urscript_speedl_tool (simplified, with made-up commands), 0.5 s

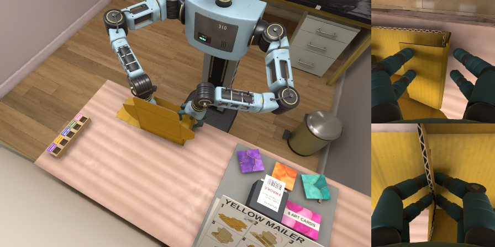R -173 885 522, -1 100 -4, 91 0 -41, 0, tips 18 -7 128, 19 7 128, -19 7 128, -19 -7 128. L 19 836 475, -23 97 10, 89 25 -39, 54, tips 19 36 131, 19 -35 131, -19 -35 131, -19 35 131. Base. Camera 911, 0 88 48, 100 0 0

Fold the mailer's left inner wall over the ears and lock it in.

right: speedl(in_tool([0.000, -0.005, 0.001, 0.00, -0.25, 0.02]), a=5)
right: rq_move(254)
right: set_thumb([0.000, -0.004, 0.002])
right: set_index([0.000, 0.003, 0.002])
right: set_middle([0.000, 0.004, 0.004])
right: set_ring([0.000, -0.004, 0.002])
left: speedl(in_tool([0.000, 0.000, 0.000, 0.00, 0.00, 0.00]), a=5)
left: rq_move(131)
left: set_thumb([0.000, 0.000, 0.000])
left: set_index([0.000, -0.001, 0.002])
left: set_middle([0.000, -0.002, 0.000])
left: set_ring([0.000, 0.000, 0.000])
set_base([0.000, 0.000, 0.000])
